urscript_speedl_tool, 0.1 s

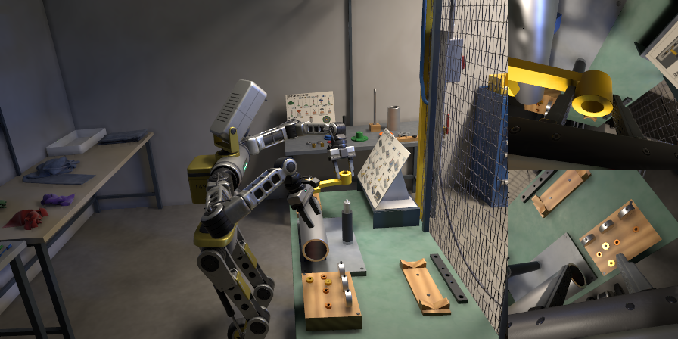R 140 676 1281, 40 91 -5, -43 14 -89, 68. L 335 711 1721, 8 92 -39, 99 -1 16, 54. Base. Camera 1775, -3 35 94, 100 10 0

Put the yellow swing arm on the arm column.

speedl(in_tool([0.000, 0.000, 0.000, 0.00, 0.00, 0.00]), a=5) # right
rq_move(97) # right
speedl(in_tool([-0.204, -0.062, 0.091, 0.18, -0.01, 0.44]), a=5) # left
rq_move(160) # left
set_base([0.000, 0.000, 0.00])
